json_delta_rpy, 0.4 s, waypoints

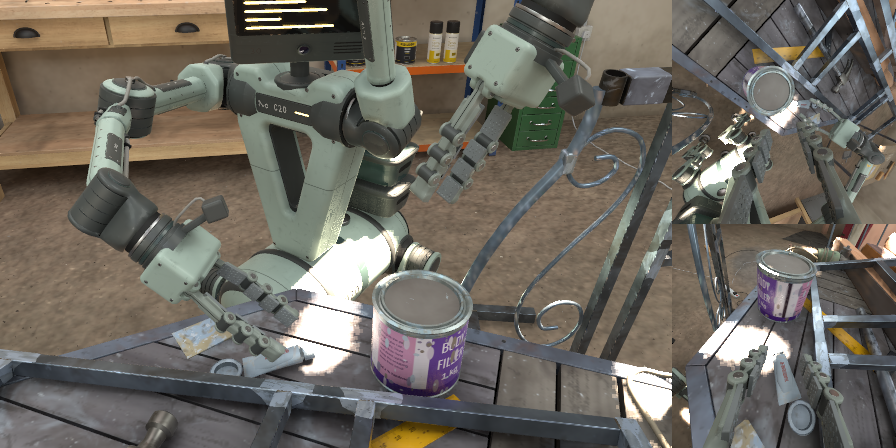R 546 336 52, -32 72 -62, 91 40 0, 49. L 413 471 233, 30 -33 -90, 90 -23 38, 39. Camera 909 682 505, -70 -49 -52, -58 82 0

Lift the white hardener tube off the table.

{"right": {"position": {"x": -0.8, "y": 0.8, "z": -2.4}, "grip": 0.44}, "left": {"position": {"x": -0.1, "y": 0.1, "z": -0.1}}}
